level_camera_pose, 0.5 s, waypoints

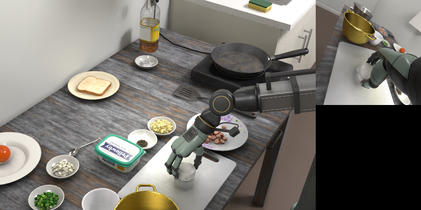R 126 910 923, 1 100 0, -88 1 -47, 54, tips 16 13 124, 24 82 125, 6 81 125, -10 43 56. Camera 970, 3 59 81, 100 -5 0
R532728481501600500412501453054t500500500i500500500m500500500r500500500

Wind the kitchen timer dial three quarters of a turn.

R531729480500600500409500542039t503536491i498482497m500483496r500499501
